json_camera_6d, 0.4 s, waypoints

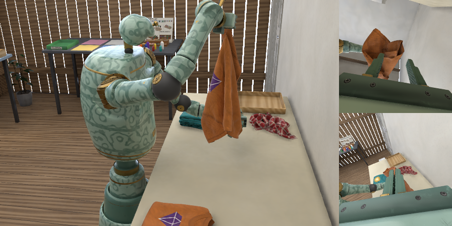R 224 -333 1367, 45 -2 89, 89 15 -44, 2. L 304 59 1677, -21 20 -96, 98 6 -20, 54. Base. Camera 919, -3 -92 -40
{"right": {"position": [0.224, -0.333, 1.367], "rotation": [0.126, -0.988, -0.085, 0.886, 0.151, -0.439], "gripper": 0.002}, "left": {"position": [0.304, 0.059, 1.677], "rotation": [-0.017, 0.977, 0.211, 0.977, 0.061, -0.204], "gripper": 0.054}, "base": [0.000, 0.000, 0.000]}

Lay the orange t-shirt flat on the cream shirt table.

{"right": {"position": [0.223, -0.333, 1.367], "rotation": [0.125, -0.988, -0.086, 0.887, 0.150, -0.437], "gripper": 0.000}, "left": {"position": [0.318, 0.083, 1.630], "rotation": [-0.024, 0.970, 0.240, 0.965, 0.085, -0.248], "gripper": 0.058}, "base": [0.000, 0.000, 0.000]}
